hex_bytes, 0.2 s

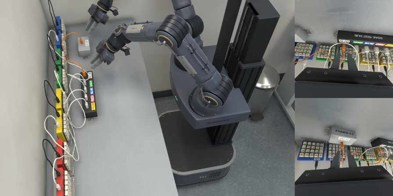R -298 1005 1223, -57 71 -41, 59 0 -81, 21. L -247 1005 978, -69 71 -13, 19 1 -98, 21. Base. Camera 1123, 0 79 61, 100 0 0

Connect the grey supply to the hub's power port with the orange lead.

8368CB5C0800800800CF585582C5AB800800800CF5800800800
